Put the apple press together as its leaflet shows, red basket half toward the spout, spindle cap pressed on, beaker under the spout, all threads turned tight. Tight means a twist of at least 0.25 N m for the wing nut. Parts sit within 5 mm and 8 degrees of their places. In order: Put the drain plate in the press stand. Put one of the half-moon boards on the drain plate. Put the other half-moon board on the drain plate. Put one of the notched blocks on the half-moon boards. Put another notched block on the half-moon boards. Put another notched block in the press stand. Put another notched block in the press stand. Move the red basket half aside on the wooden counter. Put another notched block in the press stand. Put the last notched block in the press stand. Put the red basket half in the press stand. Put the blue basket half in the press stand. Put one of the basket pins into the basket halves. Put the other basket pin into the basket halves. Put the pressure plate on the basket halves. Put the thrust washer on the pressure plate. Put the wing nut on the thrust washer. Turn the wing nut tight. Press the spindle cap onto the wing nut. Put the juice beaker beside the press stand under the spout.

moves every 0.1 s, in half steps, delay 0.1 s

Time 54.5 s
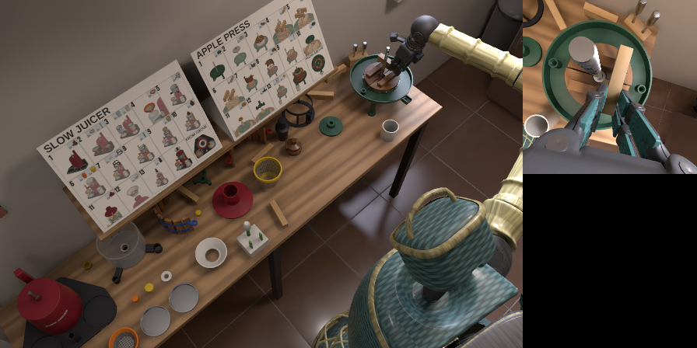C560 R613843562485597519576499565019e709786466

R494506500
R496508501
R498508499
R499508498
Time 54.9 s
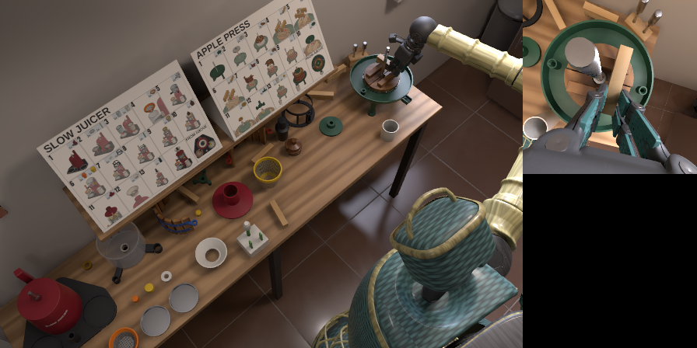C560 R612844562485597519576499565019e708786467

R499510498
R499510498e501510502
R499508498
R499498498
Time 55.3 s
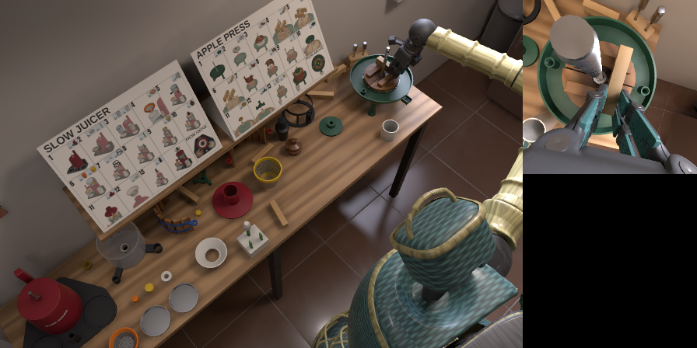C560 R612846562485597519576499565019e709787467

hold
hold
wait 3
R498498501500500500510
R498498501500500500507
